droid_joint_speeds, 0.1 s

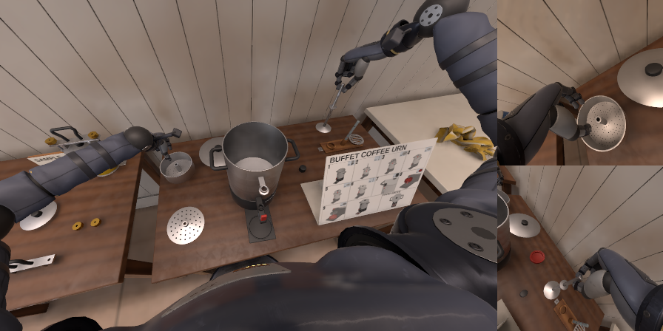R joints 63 78 -41 96 90 -76 -6, 522 -444 1133, 0 -1 -100, 94 35 0, 0, tips 15 37 124, 16 57 125, 7 45 63, -10 43 56, -22 42 51. L joints 70 40 -88 90 40 -61 67, 630 186 882, 0 0 -100, -100 -6 0, 42, tips 15 -18 125, 24 -76 125, 6 -75 125, -10 -41 66, -21 -39 60. Torso joints 729. Base. Camera 119 -20 1429, 54 -15 -83, -27 -96 0

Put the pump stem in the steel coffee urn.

[0.48, -0.30, 0.04, 0.25, 0.08, -0.56, 0.19, 1.00, 0.000, 0.000, 0.000, 0.000, 0.000, 0.000, 0.000, 0.000, 0.000, 0.000, 0.000, 0.000, 0.000, 0.000, 0.000, 0.01, 0.01, 0.00, 0.02, 0.00, -0.01, 0.00, 0.56, 0.000, 0.000, 0.000, 0.000, 0.000, 0.000, 0.000, 0.000, 0.000, 0.000, 0.000, 0.000, 0.000, 0.000, 0.000, -0.005, 0.000, 0.000, 0.00]
